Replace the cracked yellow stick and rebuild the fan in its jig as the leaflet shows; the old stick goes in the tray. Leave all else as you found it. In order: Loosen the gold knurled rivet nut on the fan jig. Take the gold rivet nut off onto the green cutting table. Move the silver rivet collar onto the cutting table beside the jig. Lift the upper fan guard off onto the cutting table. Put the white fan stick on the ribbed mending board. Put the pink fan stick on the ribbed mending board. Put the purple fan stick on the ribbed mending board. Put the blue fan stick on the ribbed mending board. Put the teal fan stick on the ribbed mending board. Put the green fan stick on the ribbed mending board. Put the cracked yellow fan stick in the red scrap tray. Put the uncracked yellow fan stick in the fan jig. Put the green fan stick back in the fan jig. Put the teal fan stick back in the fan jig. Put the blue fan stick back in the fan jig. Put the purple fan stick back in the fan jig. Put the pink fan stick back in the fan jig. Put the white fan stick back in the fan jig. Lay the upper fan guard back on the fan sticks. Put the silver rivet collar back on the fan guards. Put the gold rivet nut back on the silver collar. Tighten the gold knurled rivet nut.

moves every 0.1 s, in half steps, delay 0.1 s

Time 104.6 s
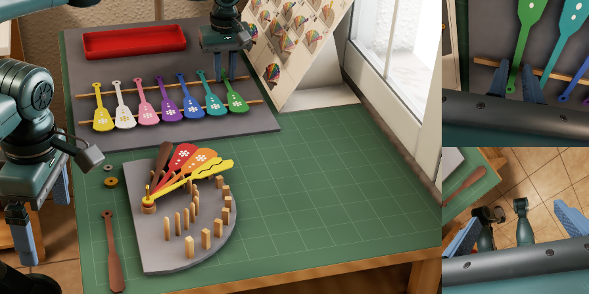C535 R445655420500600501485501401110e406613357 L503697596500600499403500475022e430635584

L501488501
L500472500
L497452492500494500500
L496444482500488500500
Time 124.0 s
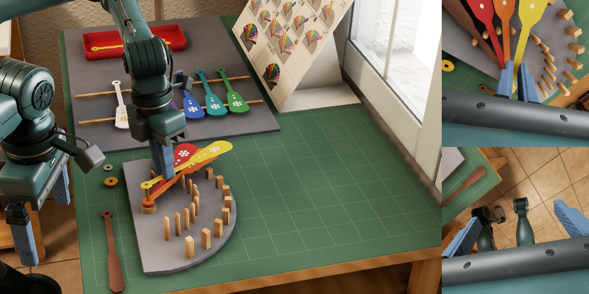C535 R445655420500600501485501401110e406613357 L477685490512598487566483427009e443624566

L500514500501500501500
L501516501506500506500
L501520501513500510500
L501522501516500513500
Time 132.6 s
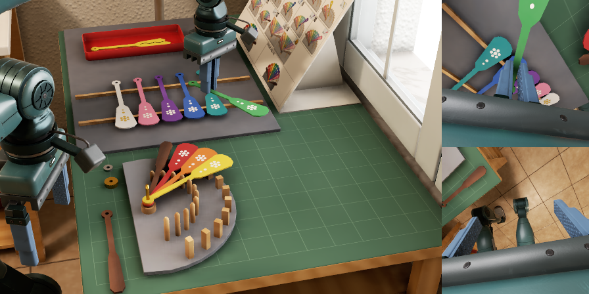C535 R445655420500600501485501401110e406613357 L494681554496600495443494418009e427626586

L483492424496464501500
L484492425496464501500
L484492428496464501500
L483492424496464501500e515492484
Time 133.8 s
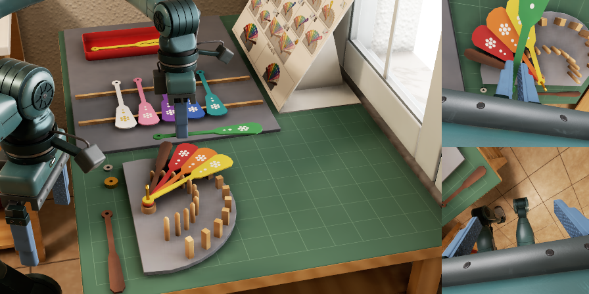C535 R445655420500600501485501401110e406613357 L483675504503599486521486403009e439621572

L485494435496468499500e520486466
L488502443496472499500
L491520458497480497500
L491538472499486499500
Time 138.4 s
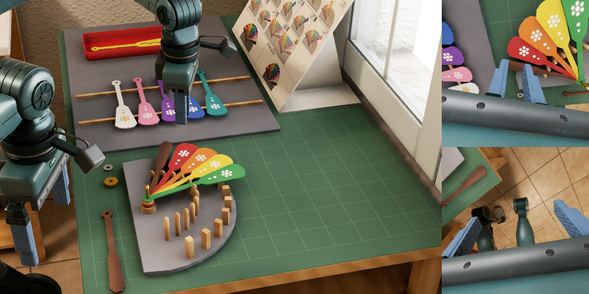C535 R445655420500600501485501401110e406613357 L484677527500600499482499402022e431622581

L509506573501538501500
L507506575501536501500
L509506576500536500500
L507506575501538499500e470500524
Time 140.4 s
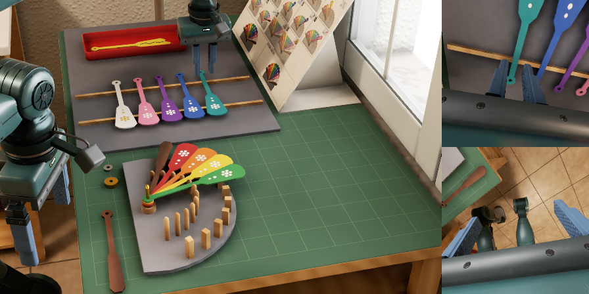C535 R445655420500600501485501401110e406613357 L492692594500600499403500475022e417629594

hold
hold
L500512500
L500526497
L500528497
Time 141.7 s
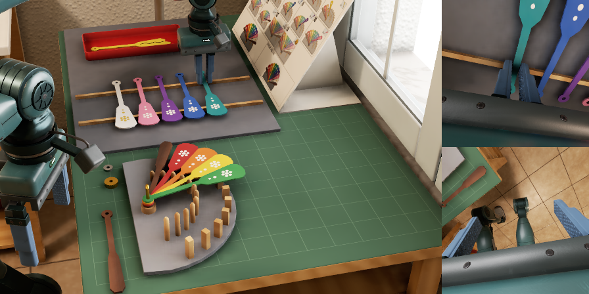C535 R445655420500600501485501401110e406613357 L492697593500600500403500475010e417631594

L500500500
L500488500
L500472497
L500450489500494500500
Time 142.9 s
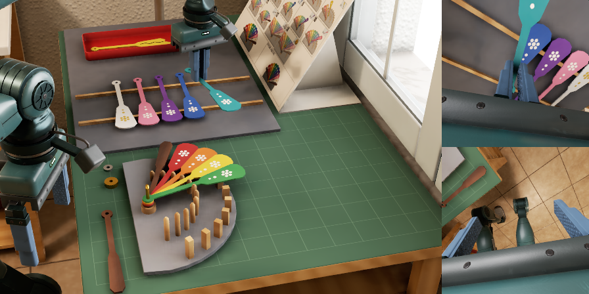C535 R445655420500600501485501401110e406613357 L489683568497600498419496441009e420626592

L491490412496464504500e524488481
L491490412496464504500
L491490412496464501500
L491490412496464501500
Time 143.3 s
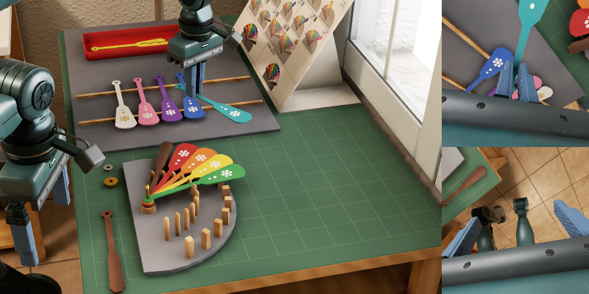C535 R445655420500600501485501401110e406613357 L487680548495600495439493421009e425625588

L491490412496464501500
L491490412496464501500
L490490414496462501500e528490472
L490490414496462501500e527486470
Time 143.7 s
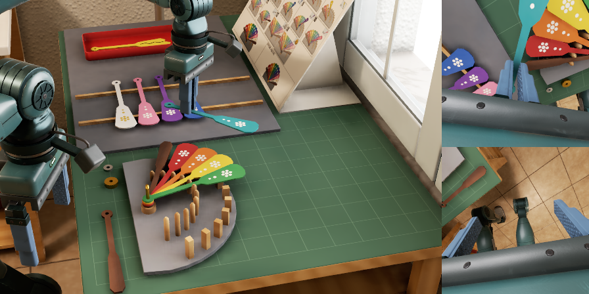C535 R445655420500600501485501401110e406613357 L485678529496599491463490408009e431623582

L491490412494464500500e528486466
L490490411494464500500
L491490415494464500500
L491490412494464500500
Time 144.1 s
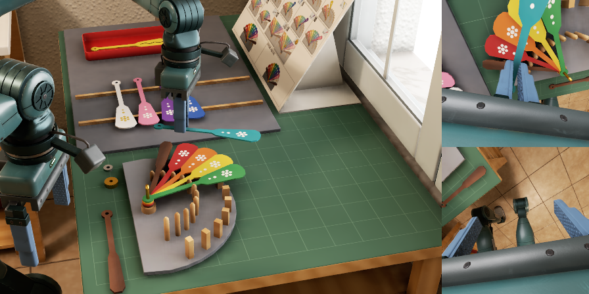C535 R445655420500600501485501401110e406613357 L482676510498599487490487401009e437621575

L492490414496464499500
L492494422496466499500
L493498431496472499500e521490462
L493518448497478500500e517496469
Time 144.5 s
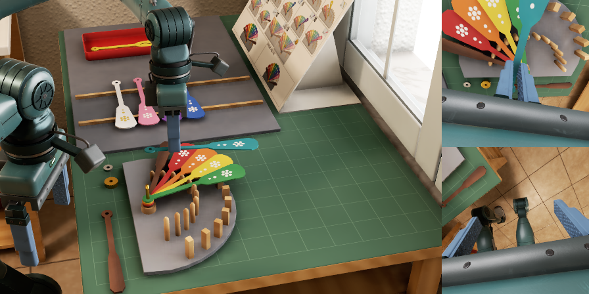C535 R445655420500600501485501401110e406613357 L480674492502599484515484403009e443619565

L496538465497486500500
L497544483499492499500
L500534494
L500518500500500500500
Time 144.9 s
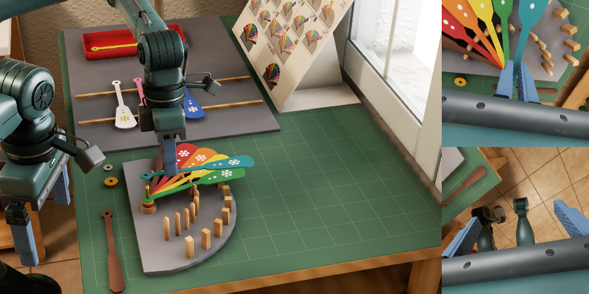C535 R445655420500600501485501401110e406613357 L480682485505598483525483405009e445622562

L500506500
hold
hold
L501506501
L501510501
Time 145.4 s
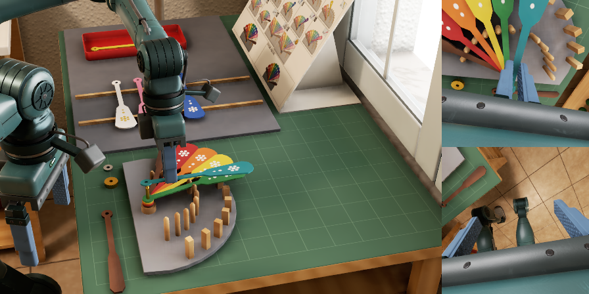C535 R445655420500600501485501401110e406613357 L480683485504598483524483405009e445622562

L501512501
L500514503
L499514501
L499514501503500500500
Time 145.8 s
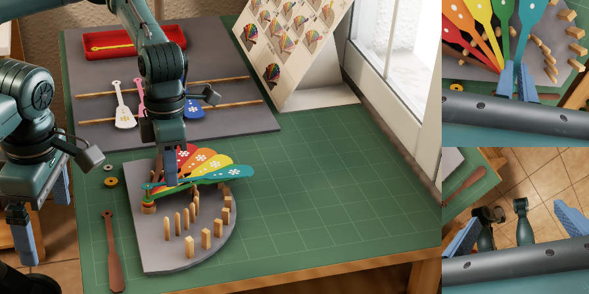C535 R445655420500600501485501401110e406613357 L480686485504598483525482405009e445624562

L500514500510500501500
L501514501516500504500
L501514501518500504500
L500514500518500504500
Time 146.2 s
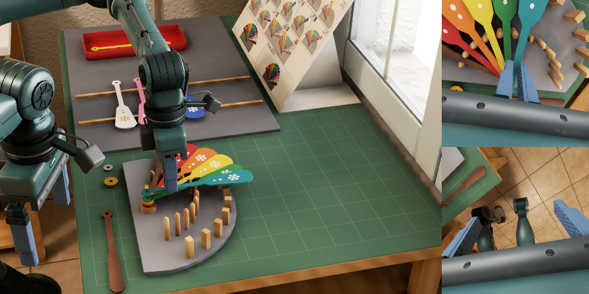C535 R445655420500600501485501401110e406613357 L480689485502600491525491404009e447624556

L500514500514502503500
L500510500507502501500
L500506500
hold
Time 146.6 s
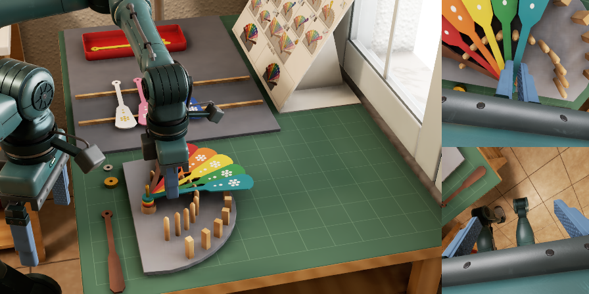C535 R445655420500600501485501401110e406613357 L480692485500600500524500403009e449624552

hold
L500500500500498500513
hold
hold
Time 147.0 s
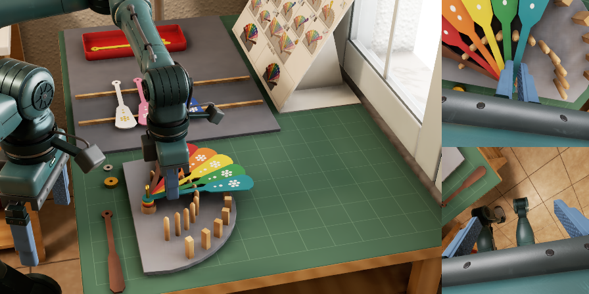C535 R445655420500600501485501401110e406613357 L480692485500600500525500403013e449624552

hold
L500498500
L500484500
L500466500e499480499
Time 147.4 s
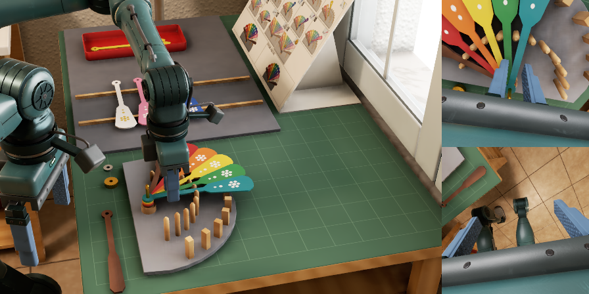C535 R445655420500600501485501401110e406613357 L480691485500600500525500403022e449623553

L500440503500502500500e494464503
L500422508501504501500
L500434523500510500500
L500460540500518500500
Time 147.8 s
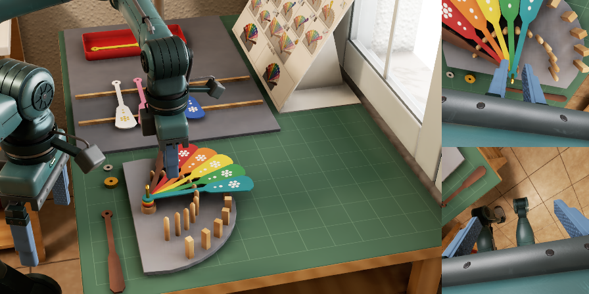C535 R445655420500600501485501401110e406613357 L480676488500600500521500402022e447616555

L502484561501526501500
L500500576501532501500
L498508585500536500500
L499508589500538500500e461508568
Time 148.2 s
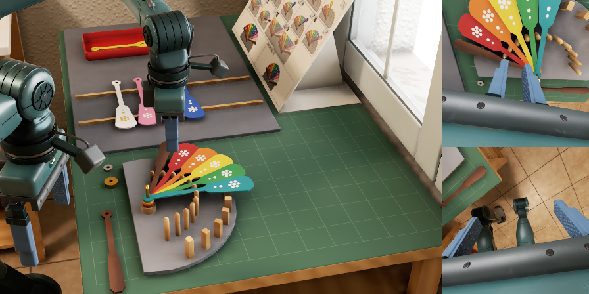C535 R445655420500600501485501401110e406613357 L480675503500600500498500400022e441618568

L500506588501538501500e461506560
L500506585501536501500e461508554
L499508586501536501500
L499508589500538500500
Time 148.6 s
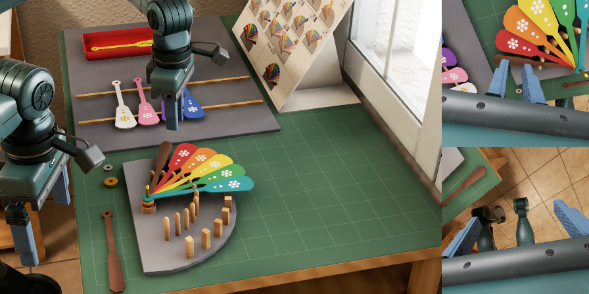C535 R445655420500600501485501401110e406613357 L480676523500600500470500405022e432620580

L499508586499538501500
L500508588501538501500
L500508588501538501500
L499506586501538501500
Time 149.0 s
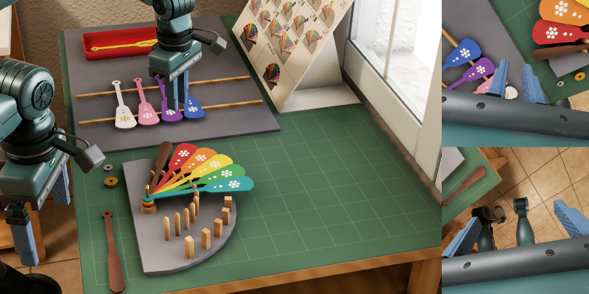C535 R445655420500600501485501401110e406613357 L480678539500600500447500415022e424622588

L498506588500538500500
L499508586500536500500e459506527
L500508588500536500500e465502521
L500506588501538501500
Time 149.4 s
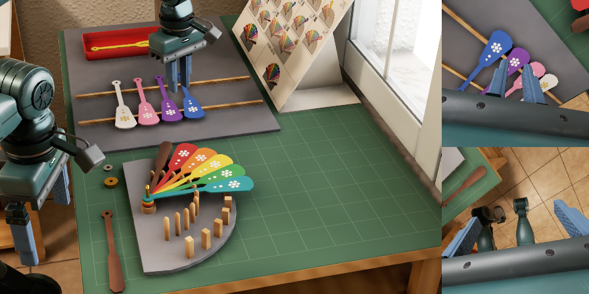C535 R445655420500600501485501401110e406613357 L480680559500600499426499433022e415625595

L500506588501538501500
L499508586500538500500
L499508583501538499500
L499510578501534499500
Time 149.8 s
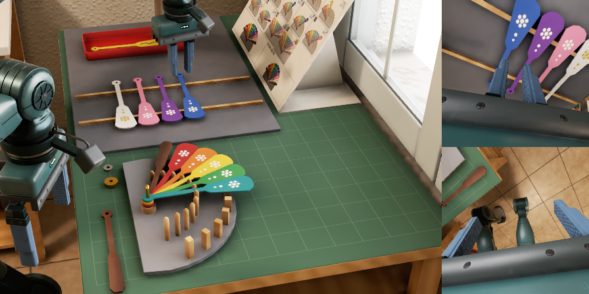C535 R445655420500600501485501401110e406613357 L480681580500600500408500460022e407627599

L500526562500526500500
L499544544501520501500
L499546524
L500536508500504500500
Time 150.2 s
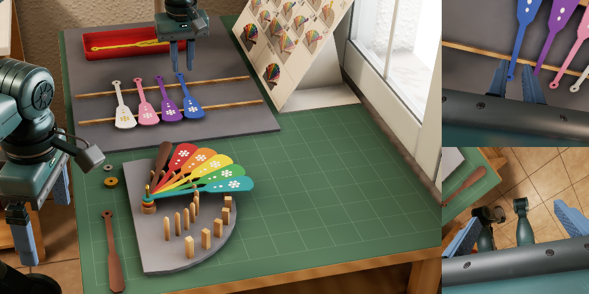C535 R445655420500600501485501401110e406613357 L480689590500600500403500474022e405629600

L501520501
hold
hold
hold
L499512499
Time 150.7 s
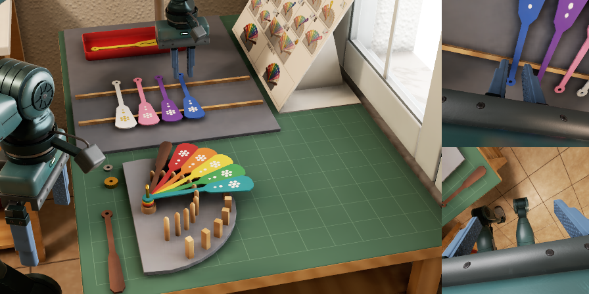C535 R445655420500600501485501401110e406613357 L480692591500600500403500475022e406629600

L497526500500498500500
L499528501
L500522500
L500512500
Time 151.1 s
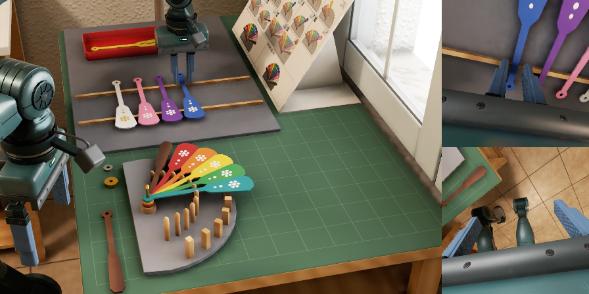C535 R445655420500600501485501401110e406613357 L480696591500600500403500474022e406630600

hold
L500502500
L500502500500500500478
hold
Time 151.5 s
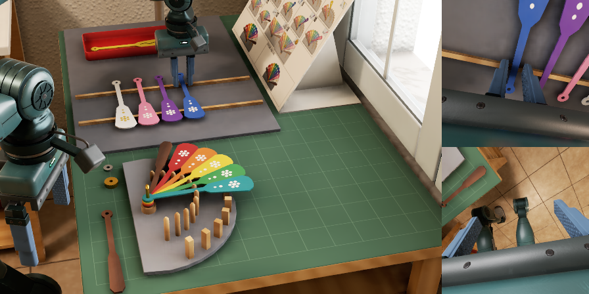C535 R445655420500600501485501401110e406613357 L480697591500600500403500474016e406630600

hold
hold
L500500500
L500486500
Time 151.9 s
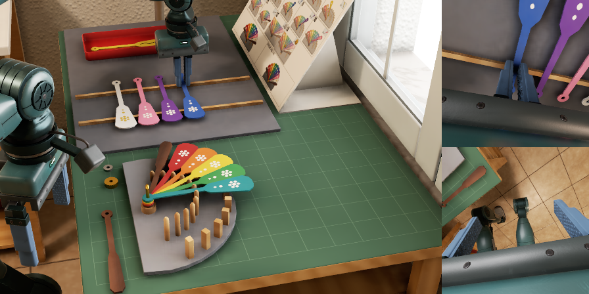C535 R445655420500600501485501401110e406613357 L480697590500600500403500474009e406630600

L500470497
L501450487500494500500
L501440470500488500500
L501454445500482503500e513486493
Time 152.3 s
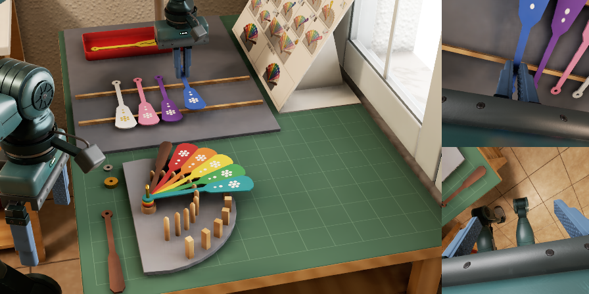C535 R445655420500600501485501401110e406613357 L480687587500600500405500470009e406629600

L501474422499474504500e523484489
L502486407499468504500e528486486
L501488400497464503500
L501488394496462504500
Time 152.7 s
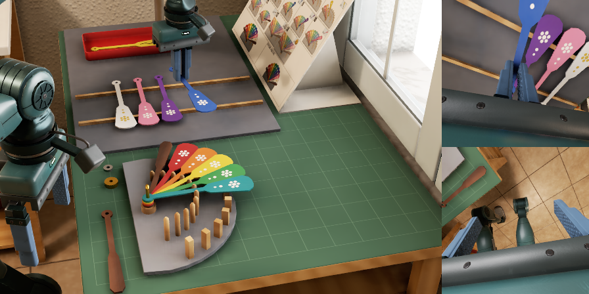C535 R445655420500600501485501401110e406613357 L480683568497600499414497449009e412626597

L501488394496462504500
L501488394496464504500
L499488393497462503500e542482469
L501488394496462501500
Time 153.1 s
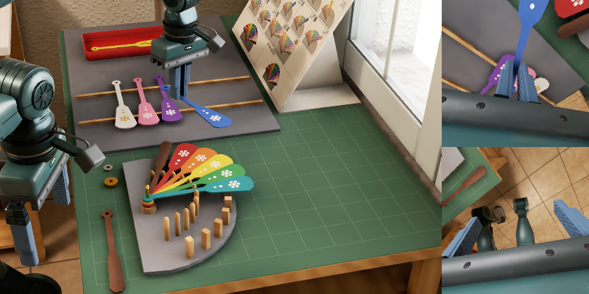C535 R445655420500600501485501401110e406613357 L480681548495600495429493430009e419625593

L502488393494462503500
L501490394494462503500
L501488394496462501500
L501488394494462500500e542482452
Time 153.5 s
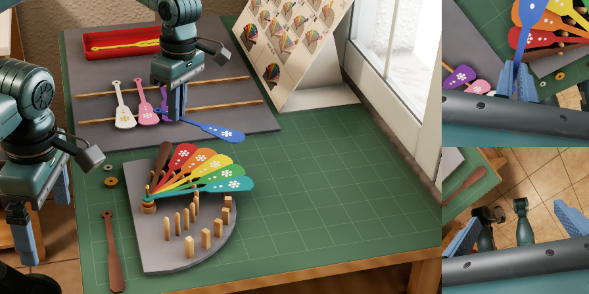C535 R445655420500600501485501401110e406613357 L480678524495599491452490413009e429622584

L501488397493464501500
L501488397493464501500
L501488394494462500500
L501490402496466499500
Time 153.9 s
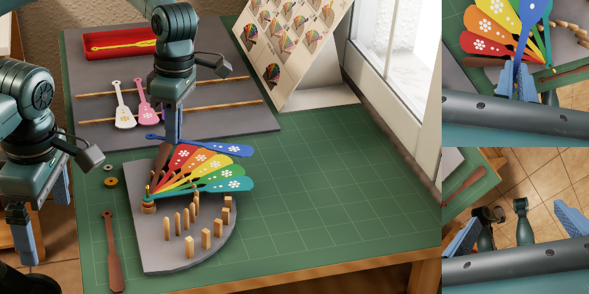C535 R445655420500600501485501401110e406613357 L480676501496599486478486403009e438619572

L501496414494470500500e528490446
L500516438496476501500
L501536459497484500500
L501542479
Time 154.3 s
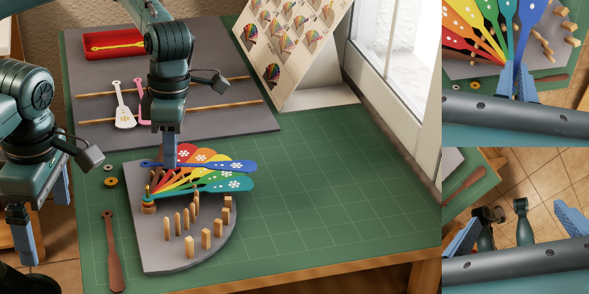C535 R445655420500600501485501401110e406613357 L480678483499599483500483401009e445619559

L500536492499498499500
L499520499
hold
hold
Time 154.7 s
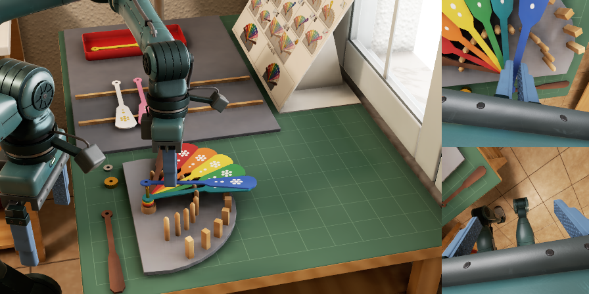C535 R445655420500600501485501401110e406613357 L480683482500598482501482402009e446621559

L501506501
L503510503
L503512503
L500512503
L499514501
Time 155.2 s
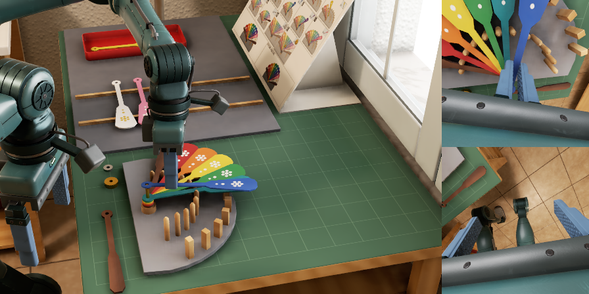C535 R445655420500600501485501401110e406613357 L480685483500598482501482402009e446622559

L499514501503500500500
L501514501511500500500
L501514501517500500500
L500512500520502500500
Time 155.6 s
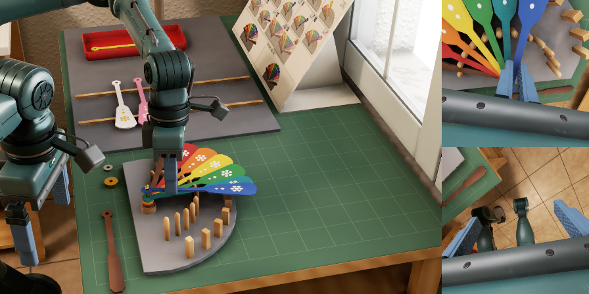C535 R445655420500600501485501401110e406613357 L480688483500599487501487401009e448622555

L500512500518502498500e511488463
L500512500514500500500
L500508500508500500500
hold
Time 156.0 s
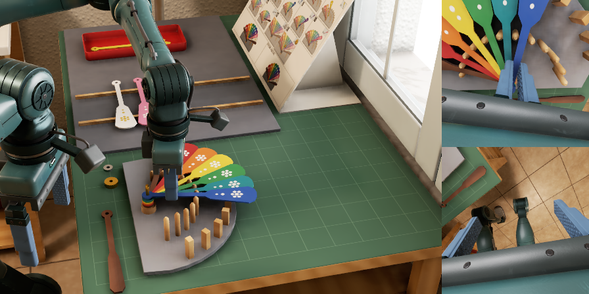C535 R445655420500600501485501401110e406613357 L480691482500600499501499400009e449621549

hold
hold
L500500500500500500513
hold
hold
